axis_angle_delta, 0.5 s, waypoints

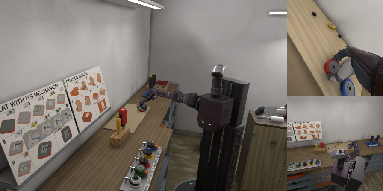R 73 -727 25, 0 0 -100, 82 -57 0, 42, tips 13 11 105, 20 66 105, 5 66 105, -8 34 53, -18 33 48. Base. Camera 1326 761 817, -61 -72 -32, -77 64 4

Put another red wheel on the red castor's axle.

position: 3.5 3.5 4.5; gripper: 2.7; thumb: 0.1 2.3 -0.5; index: -0.1 -1.2 -0.2; middle: 0.0 -1.3 -0.3; ring: 0.0 0.0 -0.4; little: 0.0 0.0 -0.4
base: 0.0 0.0 0.0
